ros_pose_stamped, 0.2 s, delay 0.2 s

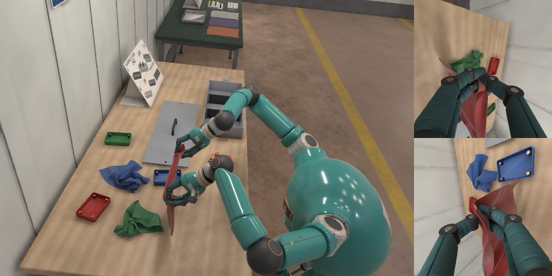R 616 -93 237, 70 0 -72, -72 0 -70, 0, tips 0 -5 145, 12 0 146, -12 2 147. L 612 161 234, 69 0 -72, 72 -1 69, 0, tips 0 2 146, 12 -3 146, -12 -5 147. Base. Camera 495 975 1087, 1 -81 -58, -99 -7 8
right_pose: {position: {x: 0.6155, y: -0.0929, z: 0.2366}, orientation: {x: -0.656, y: 0.654, z: -0.266, w: 0.267}}
right_gripper: {position: 0.0000}
right_thumb: {thumb_x: 0.0000, thumb_y: -0.0050, thumb_z: 0.1450}
right_index: {index_x: 0.0115, index_y: -0.0002, index_z: 0.1458}
right_middle: {middle_x: -0.0115, middle_y: 0.0017, middle_z: 0.1472}
left_pose: {position: {x: 0.6119, y: 0.1607, z: 0.2336}, orientation: {x: 0.659, y: 0.654, z: 0.263, w: 0.264}}
left_gripper: {position: 0.0000}
left_thumb: {thumb_x: 0.0000, thumb_y: 0.0019, thumb_z: 0.1455}
left_index: {index_x: 0.0115, index_y: -0.0032, index_z: 0.1459}
left_middle: {middle_x: -0.0115, middle_y: -0.0048, middle_z: 0.1474}
base: {forward: 0.0000, left: 0.0000, turn_left: 0.000}

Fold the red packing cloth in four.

right_pose: {position: {x: 0.6018, y: -0.0926, z: 0.1947}, orientation: {x: -0.663, y: 0.660, z: -0.248, w: 0.251}}
right_thumb: {thumb_x: 0.0000, thumb_y: 0.0227, thumb_z: 0.1267}
right_index: {index_x: 0.0115, index_y: -0.0218, index_z: 0.1331}
right_middle: {middle_x: -0.0115, middle_y: -0.0220, middle_z: 0.1329}
left_pose: {position: {x: 0.5888, y: 0.1611, z: 0.1962}, orientation: {x: 0.666, y: 0.662, z: 0.241, w: 0.244}}
left_thumb: {thumb_x: 0.0000, thumb_y: -0.0265, thumb_z: 0.1261}
left_index: {index_x: 0.0115, index_y: 0.0184, index_z: 0.1336}
left_middle: {middle_x: -0.0115, middle_y: 0.0190, middle_z: 0.1333}
base: {forward: 0.0000, left: -0.0001, turn_left: 0.000}
